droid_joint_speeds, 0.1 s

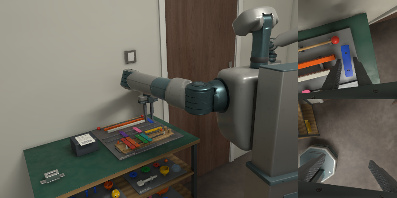R joints -15 128 15 126 119 -67 40, 437 -394 1032, 0 0 -100, 0 -100 0, 128. L joints 94 29 -112 65 -78 74 -136, 753 270 826, 0 0 -100, 19 -98 0, 34. Torso joints 642. Base. Camera -678 618 1421, 93 -23 -30, -26 -96 -6

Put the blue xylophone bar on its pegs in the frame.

[0.00, 0.00, 0.00, 0.00, 0.00, 0.00, 0.00, 0.00, 0.00, 0.00, 0.00, 0.00, 0.00, 0.00, 0.00, 0.74, 0.000, 0.000, 0.000, 0.00]
